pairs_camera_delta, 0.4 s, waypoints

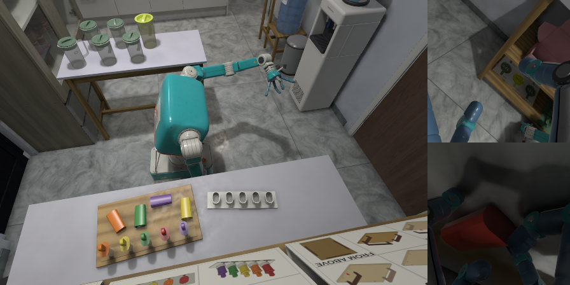R 18 552 1712, -14 90 41, 96 22 -16, 55, tips 0 -50 123, 19 0 91, 0 19 124, -19 0 91. L 408 -319 1384, 44 89 -9, 1 -11 -99, 54, tips 0 34 123, 95 0 110, 0 -33 123, -95 0 110. Base. Camera 1732, 0 -57 -82

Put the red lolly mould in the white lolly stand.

R: position x=-1 y=-1 z=-2 rotation rx=+0.1 ry=-0.1 rz=+0.1 grip=+1 thumb thumb_x=+0 thumb_y=+0 thumb_z=+0 index index_x=+0 index_y=+0 index_z=+0 middle middle_x=+0 middle_y=+1 middle_z=+0 ring ring_x=+0 ring_y=+0 ring_z=+0 | L: position x=+0 y=+0 z=+0 grip=+1 index index_x=+2 index_y=+0 index_z=-2 middle middle_x=+0 middle_y=-1 middle_z=+0 ring ring_x=-2 ring_y=+0 ring_z=-2 | base forward=+0 left=+0 turn_left=+0.0
